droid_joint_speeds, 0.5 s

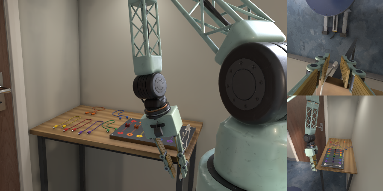R joints 44 53 142 -113 21 163, 262 -377 763, -31 -16 -94, 95 -5 -30, 30. Torso joints 162. Base. Camera 85 532 1284, 32 -91 -25, -94 -34 3

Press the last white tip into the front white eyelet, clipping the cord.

[0.04, 0.05, -0.02, -0.12, 0.03, 0.08, 0.87, 0.000, 0.000, 0.000, 0.000]
